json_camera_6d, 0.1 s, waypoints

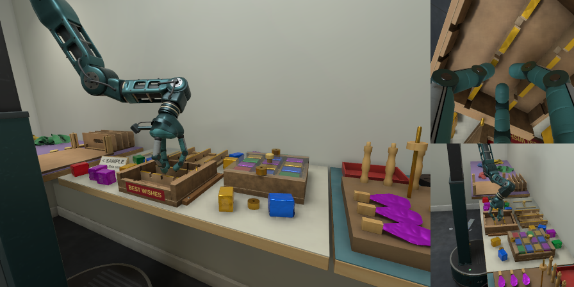R -142 71 614, 1 98 19, 44 -17 88, 22, tips 0 -20 152, 16 9 152, -16 10 152. Base. Camera 261, -4 -98 -21
{"arm": {"position": [-0.142, 0.071, 0.614], "rotation": [-0.897, -0.071, 0.437, 0.443, -0.175, 0.880], "gripper": 0.022, "thumb": [0.000, -0.020, 0.152], "index": [0.016, 0.009, 0.152], "middle": [-0.016, 0.010, 0.152]}, "base": [0.000, 0.000, 0.000]}

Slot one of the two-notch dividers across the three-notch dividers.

{"arm": {"position": [-0.143, 0.041, 0.659], "rotation": [-0.969, -0.034, 0.244, 0.246, -0.187, 0.951], "gripper": 0.027, "thumb": [0.000, -0.022, 0.152], "index": [0.019, 0.011, 0.152], "middle": [-0.019, 0.011, 0.152]}, "base": [0.000, 0.000, 0.000]}
